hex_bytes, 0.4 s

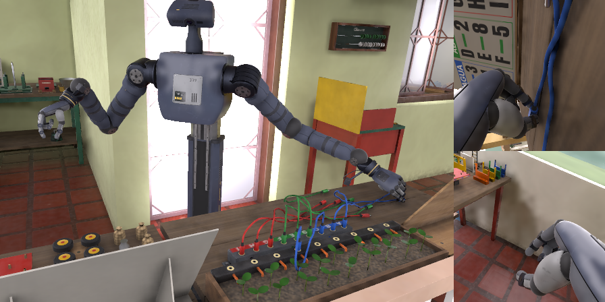R -630 397 1269, 5 92 -39, -84 -17 -52, 15, tips 15 25 124, 15 68 126, 6 43 74, -10 40 66, -21 39 59. L 702 599 1275, 73 67 11, -23 9 97, 1, tips 12 -36 124, 15 -59 127, 7 -44 68, -9 -40 59, -21 -41 54. Base. Camera 611, 1 32 95, 100 -4 0

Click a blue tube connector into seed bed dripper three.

800800800800800800D828008008008008008008008008008008008008008008006FD77765D7E69F8776FEB7FF7E87FD8088167FC8017FE7C67F57EA7E77F17F17D8800800800
